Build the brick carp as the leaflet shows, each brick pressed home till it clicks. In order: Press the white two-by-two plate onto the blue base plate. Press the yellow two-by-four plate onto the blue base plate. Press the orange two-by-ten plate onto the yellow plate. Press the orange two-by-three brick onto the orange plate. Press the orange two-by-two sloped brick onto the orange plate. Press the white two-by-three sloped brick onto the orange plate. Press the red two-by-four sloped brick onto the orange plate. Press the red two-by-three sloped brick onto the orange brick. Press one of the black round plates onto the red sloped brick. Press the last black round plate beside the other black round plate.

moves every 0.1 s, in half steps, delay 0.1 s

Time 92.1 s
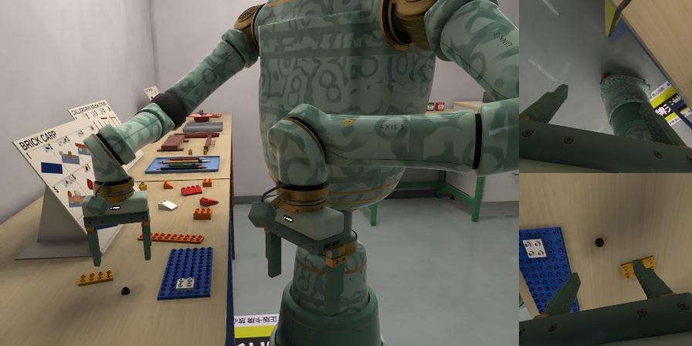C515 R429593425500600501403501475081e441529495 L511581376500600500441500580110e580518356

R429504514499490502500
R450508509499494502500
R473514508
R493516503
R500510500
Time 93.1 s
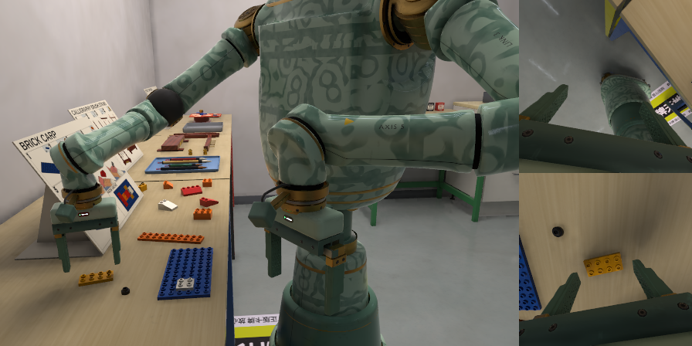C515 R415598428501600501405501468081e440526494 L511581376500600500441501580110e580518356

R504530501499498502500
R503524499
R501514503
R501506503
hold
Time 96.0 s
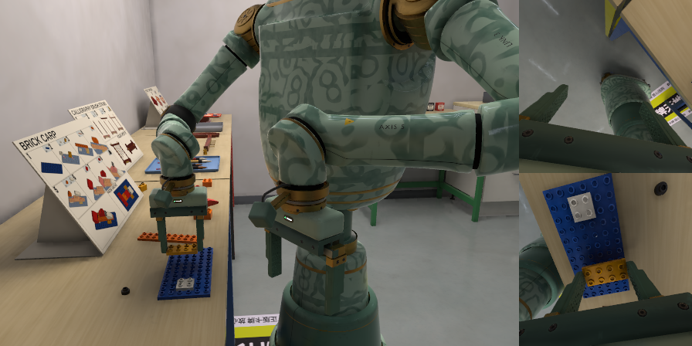C515 R459596441500600501400500491063e445538512 L511581376500600500441500580110e580518356

R508518503
R502510501
hold
R500500500
hold
hold
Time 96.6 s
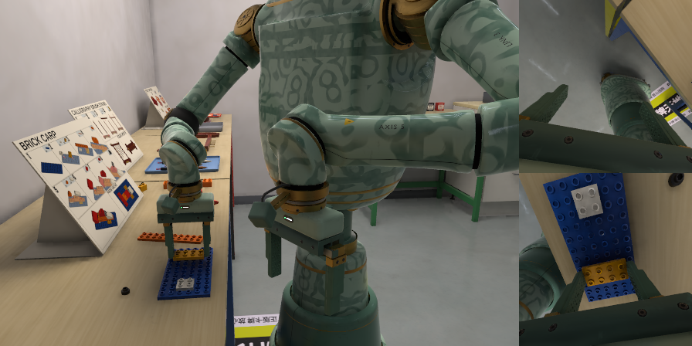C515 R460599442500600501400500492063e446539513 L511581376500600500441501580110e580518356

R501502503
R501506503500498500500
R500510500
R500510500
R500510500
R500508500
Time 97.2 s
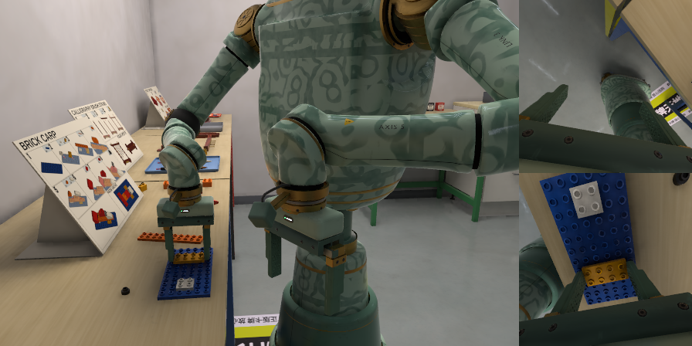C515 R460601442500600501400500491063e447540513 L511581376500600500441500580110e580518356

R500506500
hold
R500504500
R500500500500500500510
hold
hold
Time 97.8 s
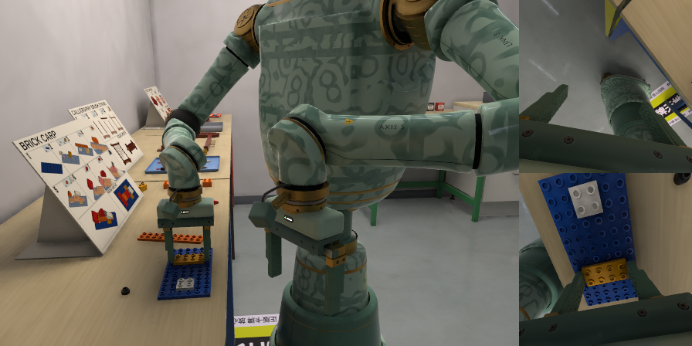C515 R460602442500600501400500491073e447540513 L511581376500600500441500580110e580518356

R502498501
R502496501
R500484500
R500472500500500500467
hold
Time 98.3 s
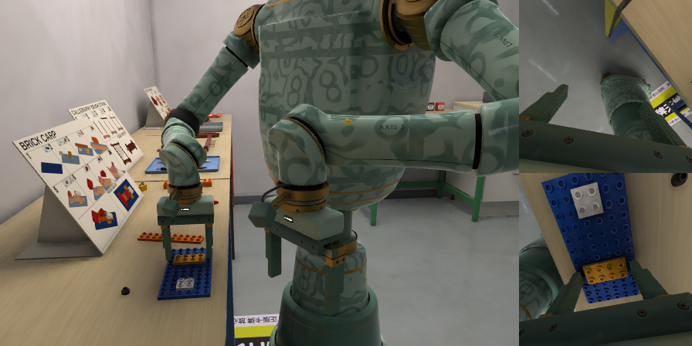C515 R460598442500600501400500491056e445539513 L511581376500600500441500580110e580518356

R499500502
R500508500
R502510501
R502514501
R500516500
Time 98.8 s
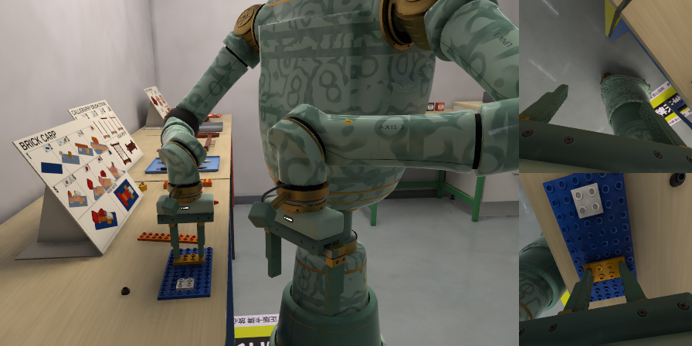C515 R460599442500600501400500491040e446539513 L511581377500600500441501580110e580518356

R499522502
R499526502
R499524502
hold
hold
R501506503
